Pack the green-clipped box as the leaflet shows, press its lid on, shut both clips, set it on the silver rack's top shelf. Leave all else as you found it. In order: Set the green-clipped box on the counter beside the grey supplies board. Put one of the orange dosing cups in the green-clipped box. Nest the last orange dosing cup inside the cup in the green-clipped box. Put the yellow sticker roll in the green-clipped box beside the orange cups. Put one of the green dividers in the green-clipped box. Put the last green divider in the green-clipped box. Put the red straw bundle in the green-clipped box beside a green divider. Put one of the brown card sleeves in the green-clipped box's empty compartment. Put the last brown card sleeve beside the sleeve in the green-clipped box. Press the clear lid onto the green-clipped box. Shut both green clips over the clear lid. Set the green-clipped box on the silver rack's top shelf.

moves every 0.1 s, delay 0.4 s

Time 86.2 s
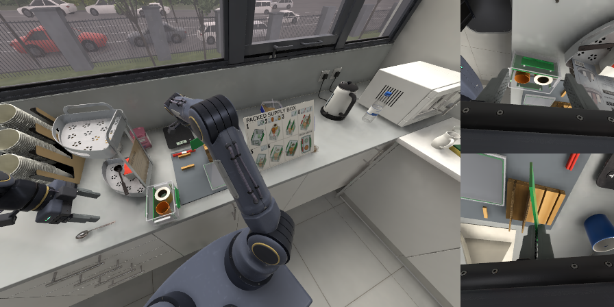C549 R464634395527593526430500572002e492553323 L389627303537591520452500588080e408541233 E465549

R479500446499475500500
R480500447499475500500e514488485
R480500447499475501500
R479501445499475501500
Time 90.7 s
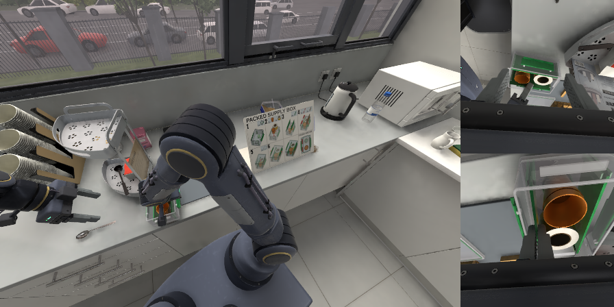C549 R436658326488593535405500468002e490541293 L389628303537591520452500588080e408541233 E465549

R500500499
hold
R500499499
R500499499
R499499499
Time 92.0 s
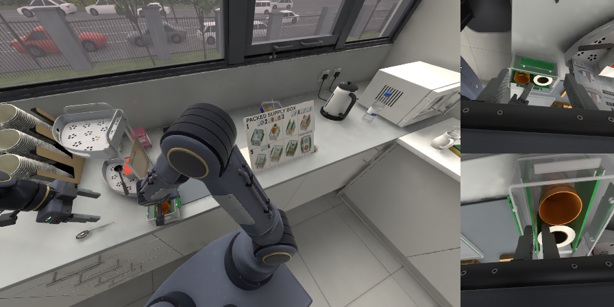C549 R436655326488593535405500468012e490541293 L389628303537591520452500588080e408541233 E465549

R508502553501469502500
R508503553501468502500
R509503554502467502500
R509502554502468502500
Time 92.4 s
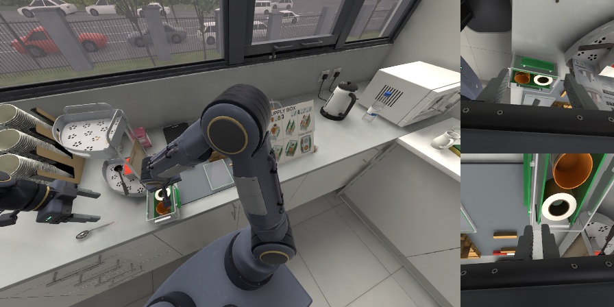C549 R437644336479592532414499448012e504537301 L389628303537591520452500588080e408541233 E465549

R510503553501468502500
R510504553501468502500
R510503552501468503500
R510503552502468503500
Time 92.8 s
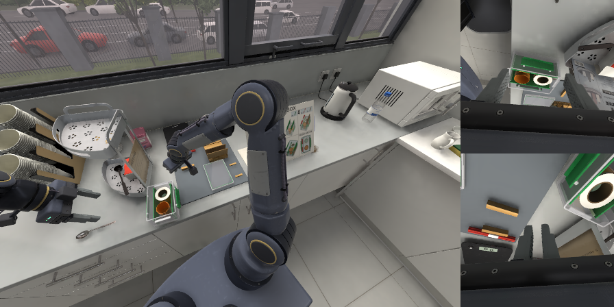C549 R439645358464591521445498416012e516542320 L389628303537591520452500588080e408541233 E465549

R511503551502468503500
R510503547501470502500
R509502539501476502500
R506501529501482502500
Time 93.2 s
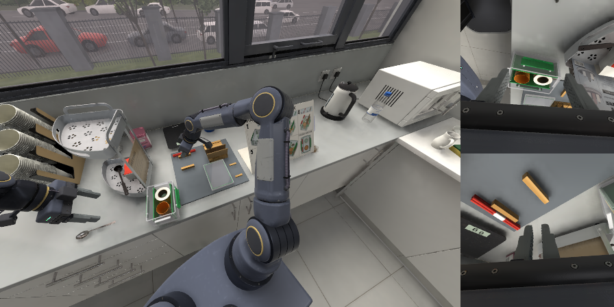C549 R443646380456590503488497401012e528556340 L389628303537591520452500588080e408541233 E465549

R505500520502487501500
R503500512501492500500
R501500505501496500500
hold
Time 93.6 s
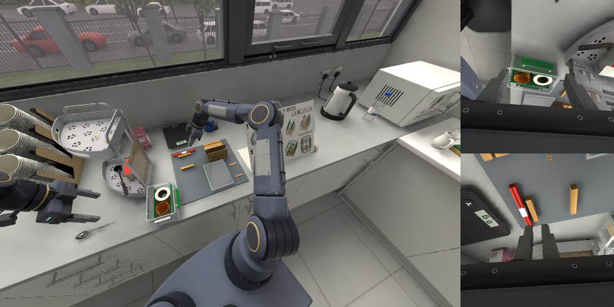C549 R446647398455588487526499403012e529575353 L389628303537591520452500588080e408541232 E465549

hold
hold
R500508501500500500524
R499518504
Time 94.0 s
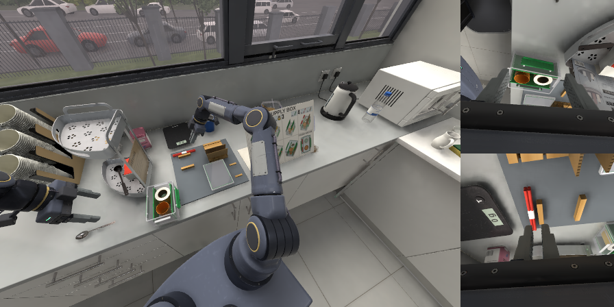C549 R447648403456588483536500407012e526581356 L389628303537591520452500588080e408541232 E465549

R498528506500501500500
R497532506
R498533504
R499531502
R500525501
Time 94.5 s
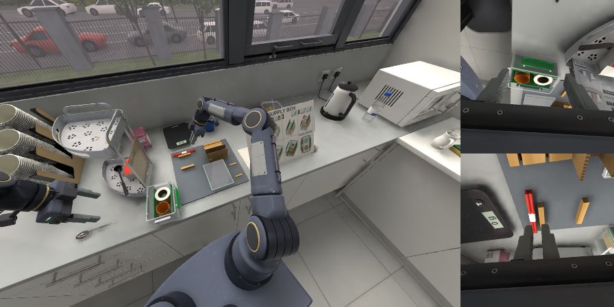C549 R447651404456588483536500407012e525584358 L389628303537591520452500588080e408541232 E465549

R500518499
R501510499
hold
hold
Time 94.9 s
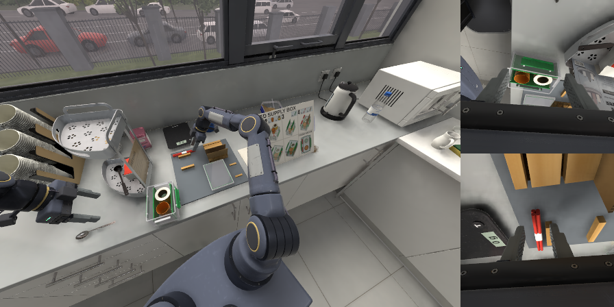C549 R446665406456588483536500407036e523592360 L389628303537591520452500588080e408541232 E465549

hold
hold
hold
R499498499
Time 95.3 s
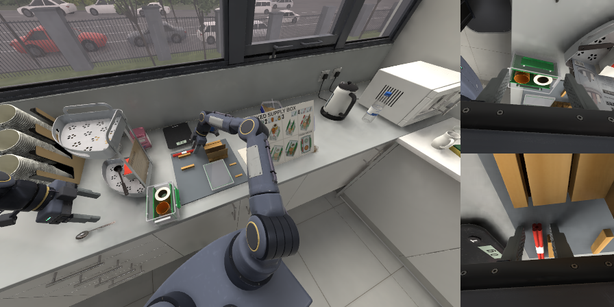C549 R446670406456588483535500406036e523594361 L389628303537591520452500588080e408541232 E465549

hold
hold
hold
R501499499500500500476
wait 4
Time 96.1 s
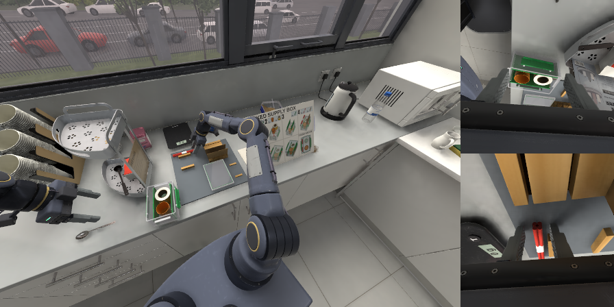C549 R446670406456588483535500406036e522594361 L389628303537591520452500588080e408541232 E465549

hold
R500497498
R500488498
R500476499
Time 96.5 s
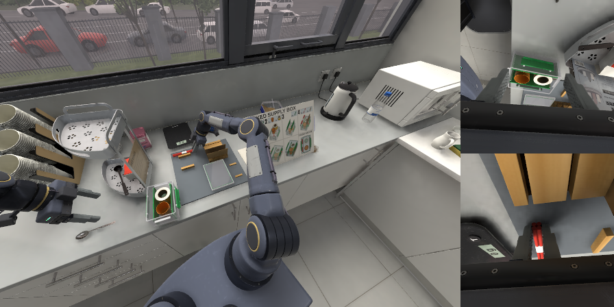C549 R446670406456588483535500406014e522594361 L389628303537591520452500588080e408541232 E465549

R501463499
R500455497500501500500e502481494
R499453489499505498500e504474491
R497455478498509496500
R495466463497516493500
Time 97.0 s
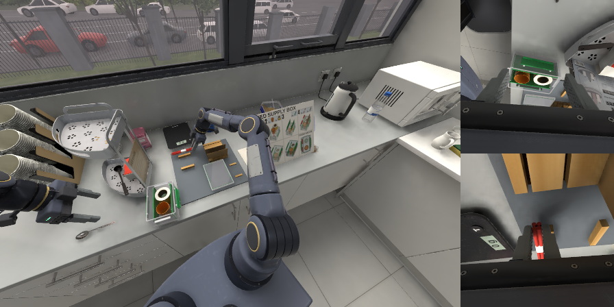C549 R446663406456588483535500406014e523592360 L389628303537591520452500588080e408541232 E465549

R495482452496521491500
R495490447495523490500
R496491446495524489500
R495491445494525489500
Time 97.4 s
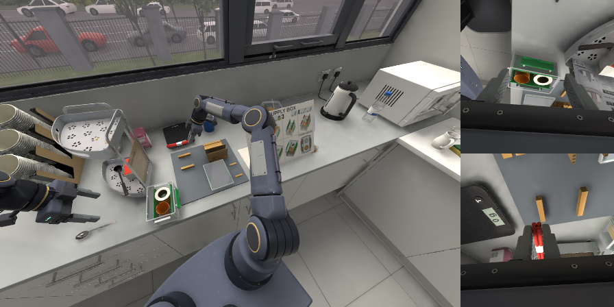C549 R445645400458590486526497404014e525580356 L389627303537591520452500588080e408541232 E465549

R495492445494525489500
R495492445495525489500
R495491445495524489500
R493491444495525489500
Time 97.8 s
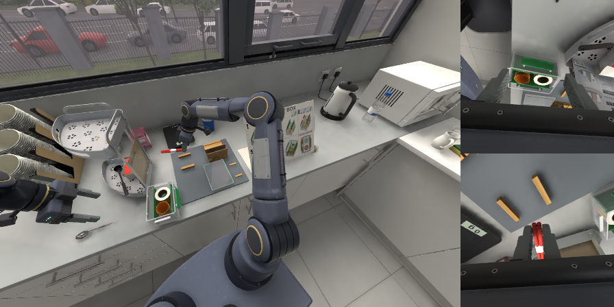C549 R443641379468594492492490401014e525562345 L389627303537591520452500588080e408541232 E465549

R490492445494525489500
R487491446494525490500
R485491448495525490500
R481491448495525489500
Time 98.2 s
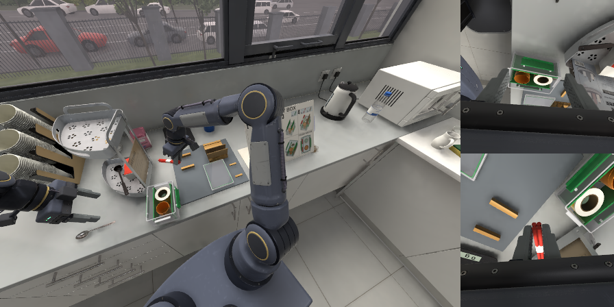C549 R440638357481598494457487411014e520551334 L389627303537591520452500588080e408541233 E465549

R477491450495524489500
R473492452495523490500e465506488
R472492456495522491500
R476493465496518493500
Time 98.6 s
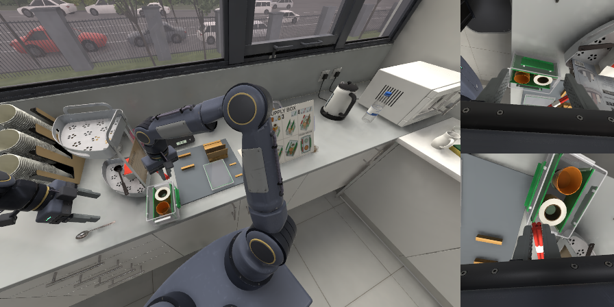C549 R433634332495600492424491436014e507545323 L389627303537591520452500588080e408541233 E465549

R482495475497513495500
R491497488498507497500
hold
R501499500
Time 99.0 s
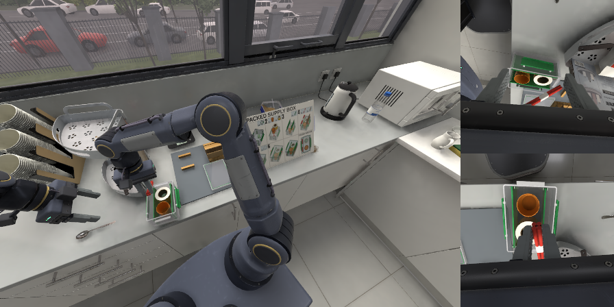C549 R423631316504599486409498460014e497547319 L389628303537591520452500588080e408541233 E465549

hold
hold
hold
R502500501
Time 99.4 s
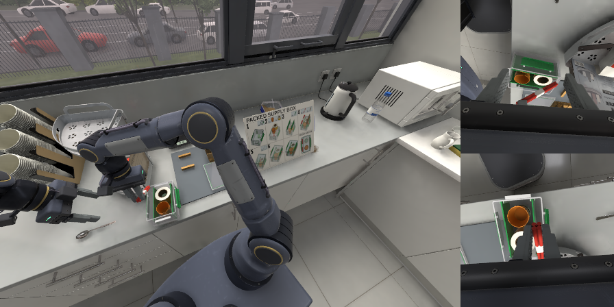C549 R420630311507598483405501468014e491549316 L389627303537591520452500588080e408541233 E465549

hold
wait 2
R502503500501500501500
R502507500
R502509500
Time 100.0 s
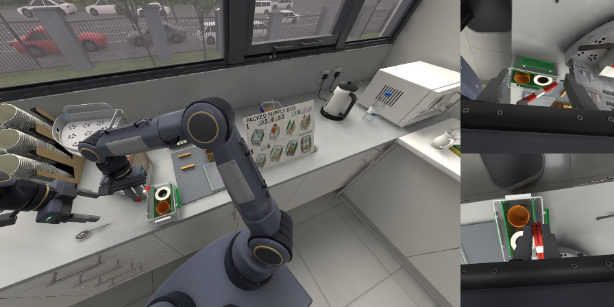C549 R420630312506598483405501468014e491549316 L389627303537591520452500588080e408541233 E465549

R501508500500501501500
R500507500
R499506499
R500506499
R500507499
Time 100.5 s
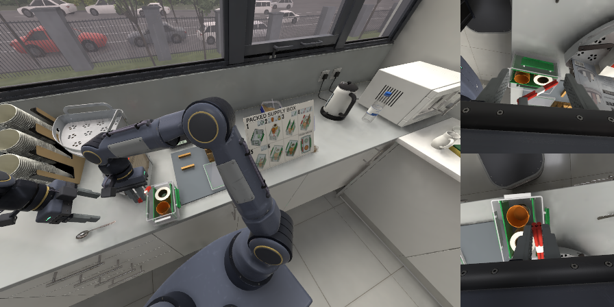C549 R420633312506599484405500468014e491549317 L389627303537591520452500588080e408541233 E465549

R501509499
R502513499
R502517500
R501519500
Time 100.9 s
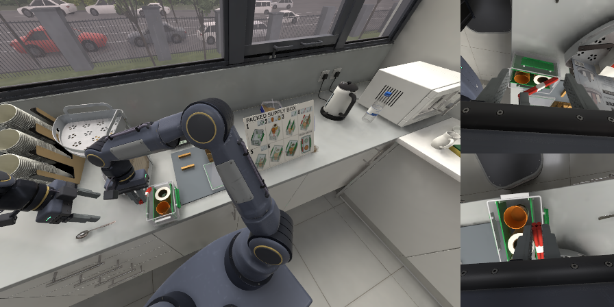C549 R419636312505599484405499468014e490550317 L389627303537591520452500588080e408541233 E465549

R501521500
R502522499
R501520500
R501515500
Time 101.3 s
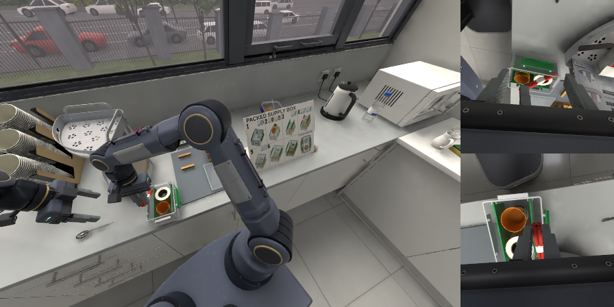C549 R419641312505599484405499468014e488551317 L389627303537591520452500588080e408541233 E465549

R501509500
hold
hold
hold
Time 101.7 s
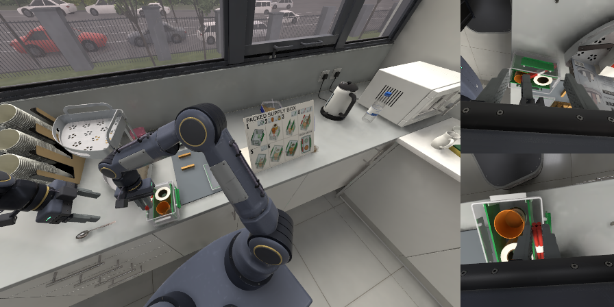C549 R419650312505599484405499468014e485554319 L389627303537591520452500588080e408541233 E465549

R502499500500500500524
hold
hold
R501499499
hold
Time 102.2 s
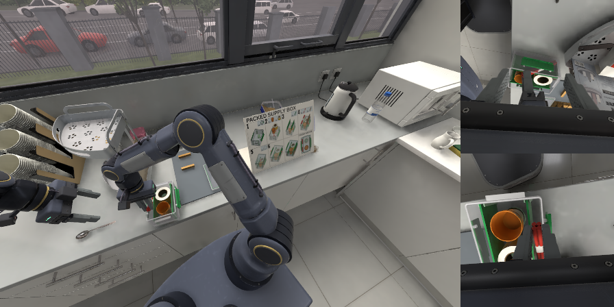C549 R419652312505599484405499468014e484555319 L389627303537591520452500588080e408541233 E465549

hold
R502492500
R504480500501500500500
R513473506507502502500
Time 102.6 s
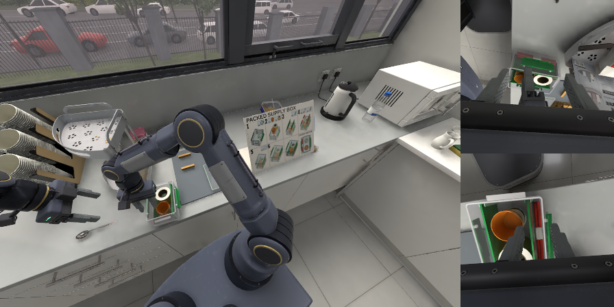C549 R419652312505599484405500468038e485555319 L389627303537591520452500588080e408541233 E465549

R527474518516506504500
R539479531522511504500
R543484539523515504500
R541490542520518502500e529482486
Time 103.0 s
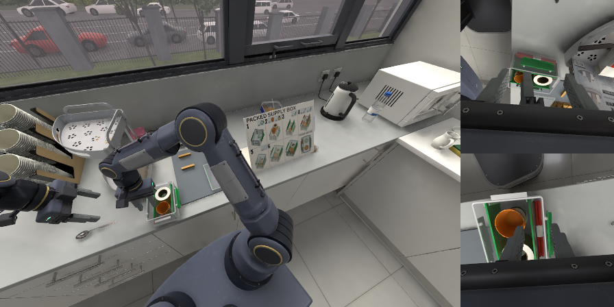C549 R420647312505599485405500469038e486553318 L389628303537591520452500588080e408541233 E465549

R539493547516523500500
R536496548511527498500
R533498549508530498500
R532498549506531498500
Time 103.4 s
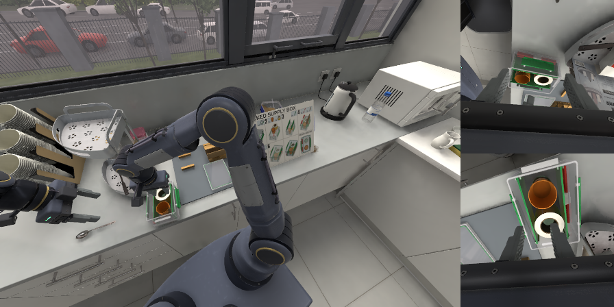C549 R435640325499599514401501485038e500541310 L389627303537591520452500588080e408541233 E465549

R530499547505531497500
R530499547504532497500
R530499547504532498500
R530499547504531498500
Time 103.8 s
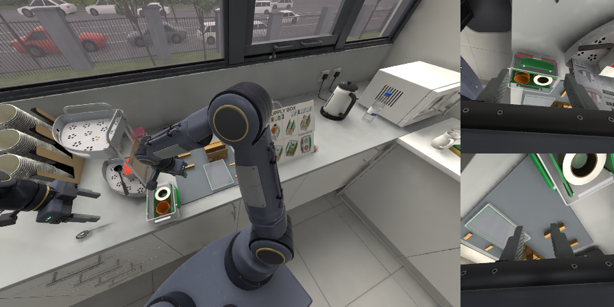C549 R449639345509596527403502524038e506539308 L389628303537591520452500588080e408541233 E465549

R530499546505530498500
R528500543504529497500
R523500535503525498500
R517499526503518499500
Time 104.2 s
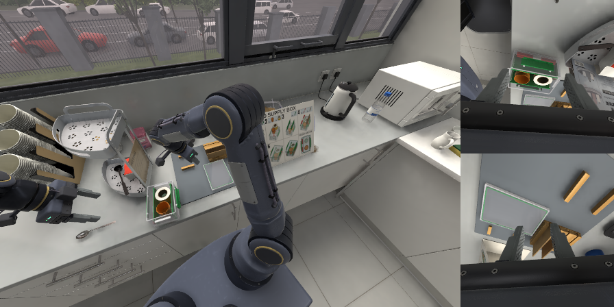C549 R461638364524594525423503564038e503541312 L389628303537591520452500588080e408541233 E465549

R512499518502512499500
R508499510501507499500
hold
hold
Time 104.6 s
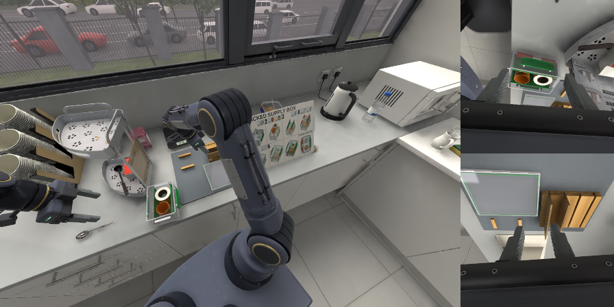C549 R471638381536592517454502589038e498547319 L389628303537591520452500588080e408541232 E465549

hold
hold
hold
R500499499
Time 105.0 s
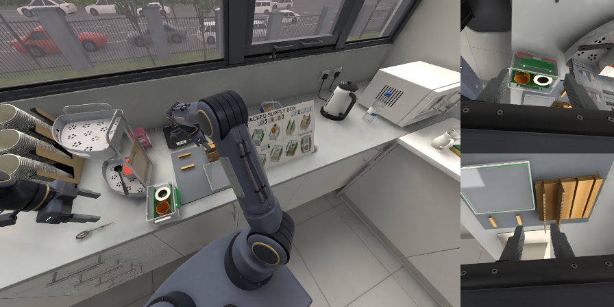C549 R474638385538591515462501592038e497550322 L389628303537591520452500588080e408541232 E465549

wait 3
R499512503501500500486
R498525507
R498536509
R499539507500500501500
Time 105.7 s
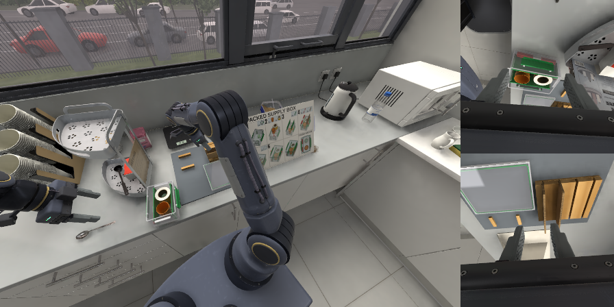C549 R473638385538591515461501592038e497550322 L389628303537591520452500588080e408541233 E465549

R500535503
R501526500
R501514499e498507506
hold
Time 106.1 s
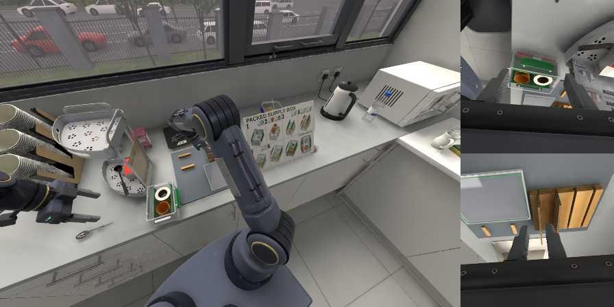C549 R472649388538591516461500592024e493554325 L389628303537591520452500588080e408541233 E465549

hold
R501499500
R501499500501500500476
hold
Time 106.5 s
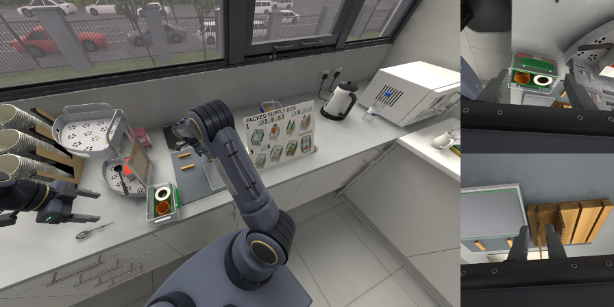C549 R472659388538591516461500592024e490559329 L389628303537591520452500588080e408541232 E465549

hold
hold
hold
hold
R500498499
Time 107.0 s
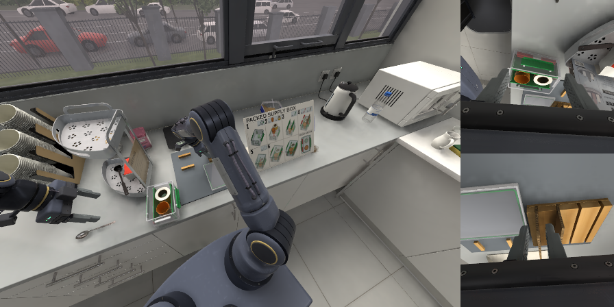C549 R472658388538591517461499592024e490559329 L389627303537591520452500588080e408541232 E465549

R500489499
R501477499
R501465499
R500460497499499500500
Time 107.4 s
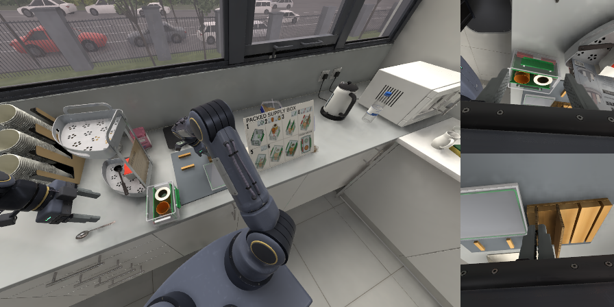C549 R472658388538591517461499592003e490559329 L389628303537591520452500588080e408541232 E465549

R495458488498493501500
R490461477496486502500
R485473465495478502500
R481486457493474502500
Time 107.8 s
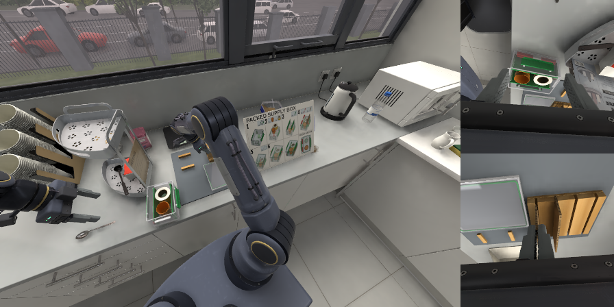C549 R472648388537591517461499592002e494554325 L389627303537591520452500588080e408541232 E465549

R480495455493472503500
R480496455492472503500
R480496454493472503500
R480496454493472503500
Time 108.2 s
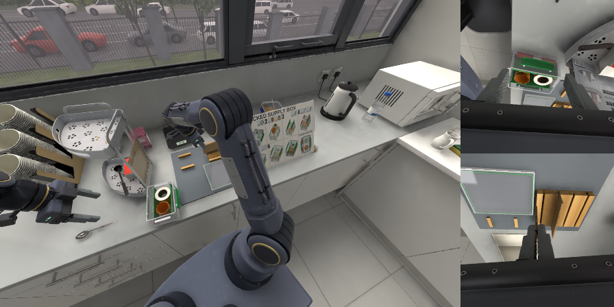C549 R467635378531593519441503581002e501545317 L389627303537591520452500588080e408541233 E465549

R479496452492472504500
R480496454492473503500
R479496453492472503500
R480496454493472503500
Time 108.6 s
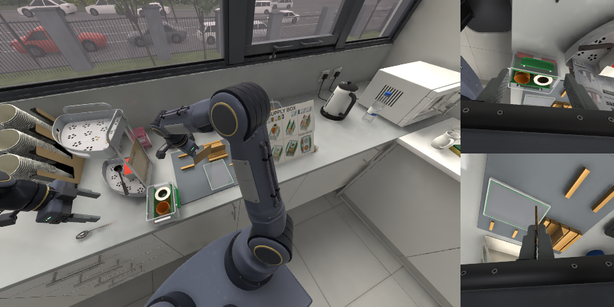C549 R460634362521596520417507555002e506540313 L389628303537591520452500588080e408541233 E465549

R481496454493473504500
R482496456493474504500
R486497464494479502500
R489497473496484502500
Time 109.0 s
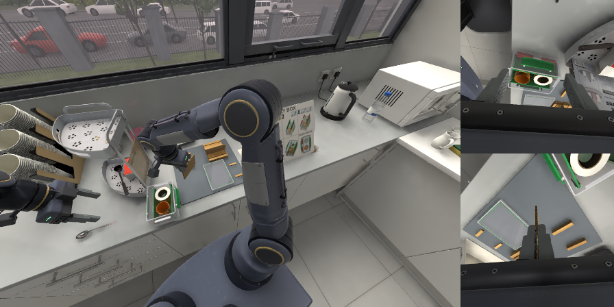C549 R451632342509598516402506517002e511538310 L389628303537591520452500588080e408541233 E465549

R493498482497489501500
R496498487498493501500
R499499493499497501500
hold
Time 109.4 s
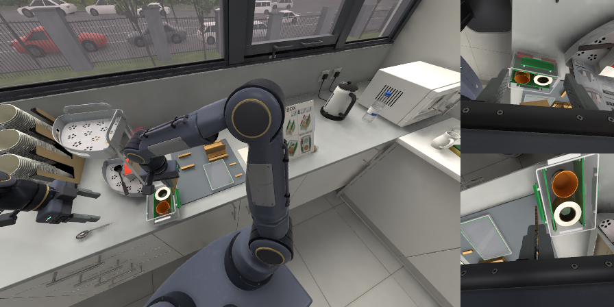C549 R443631325500600508402502480002e512537308 L389627303537591520452500588080e408541233 E465549

hold
R501500500500500500500
hold
R502499499501499500500
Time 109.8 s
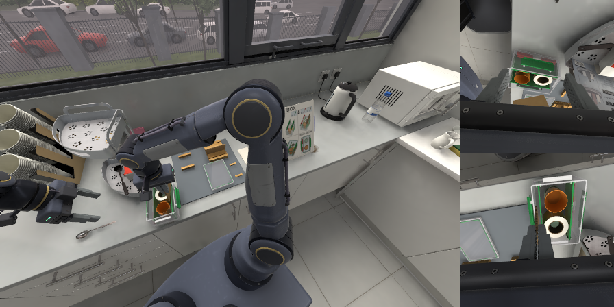C549 R441630319498600505405500469002e512537308 L389628303537591520452500588080e408541233 E465549

R503500497
R503503497
R502506498
R501508500
R501508500
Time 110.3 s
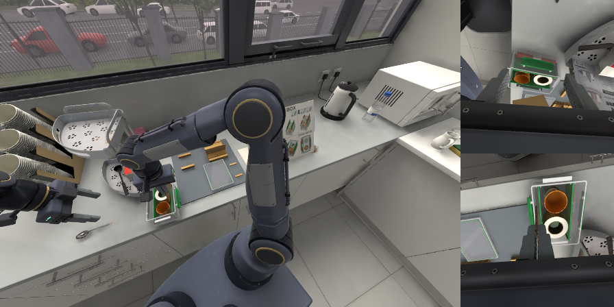C549 R441631319498600506405500468002e512537308 L389628303537591520452500588080e408541233 E465549

R502507500
R503506500e499502504
R503506500e499502505
R502507500
